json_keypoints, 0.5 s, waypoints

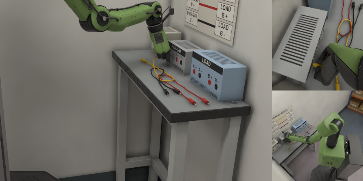R 631 -289 38, 63 26 -73, -44 -66 -61, 0, tips 16 35 106, 18 56 109, 6 45 63, -10 43 56. Base. Camera -628 -1200 460, 71 61 -36, 66 -75 4
{"arm": {"points": [556.2, -320.5, 126.0, 635.7, -282.2, 44.1, 626.8, -295.6, 31.7], "thumb": [15.5, 35.1, 105.8], "index": [18.4, 56.2, 108.8], "middle": [6.4, 44.6, 62.7], "ring": [-10.0, 42.9, 56.2]}, "base": [0.0, 0.0, 0.000]}

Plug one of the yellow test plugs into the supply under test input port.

{"arm": {"points": [552.0, -318.4, 125.7, 631.5, -280.3, 43.7, 622.8, -293.5, 31.5], "thumb": [20.7, 55.0, 93.2], "index": [23.5, 35.9, 93.9], "middle": [6.4, 44.7, 63.6], "ring": [-10.0, 42.9, 55.2]}, "base": [0.1, 0.0, 0.000]}
